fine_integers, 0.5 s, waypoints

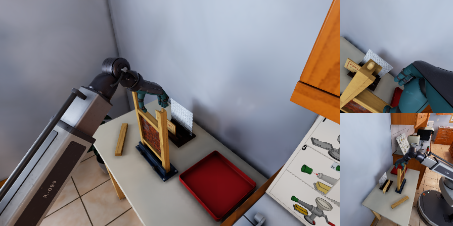R 663 27 303, -1 -5 -100, 96 -29 0, 57, tips 15 12 122, 20 83 123, 4 84 123, -13 84 119, -28 86 105. Base. Camera 229 -440 798, 57 50 -64, 64 -77 -4
66278,2723,30334,24967,18486,-615,5684,1507,1164,12191,2049,8337,12286,415,8361,12310,-1260,8390,11925,-2807,8551,10545,0,0,0

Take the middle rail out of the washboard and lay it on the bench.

63180,2157,30040,25598,18297,-66,5696,1501,1145,12200,2056,8422,12287,419,8380,12312,-1257,8408,11926,-2814,8548,10556,2,-6,-6
